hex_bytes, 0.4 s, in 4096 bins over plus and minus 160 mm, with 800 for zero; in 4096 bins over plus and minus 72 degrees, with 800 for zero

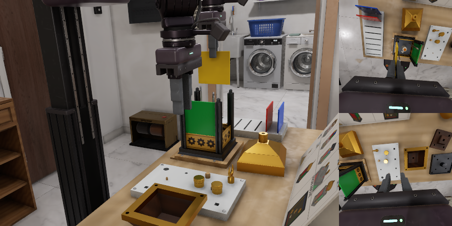R 16 169 595, 0 100 0, -47 0 -88, 28. L 126 104 921, 0 100 0, -45 0 -89, 3. Base. Camera 376, -2 29 96, 100 6 0

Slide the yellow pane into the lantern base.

800800800800800800BF97E78198468067FE826FFF800800800
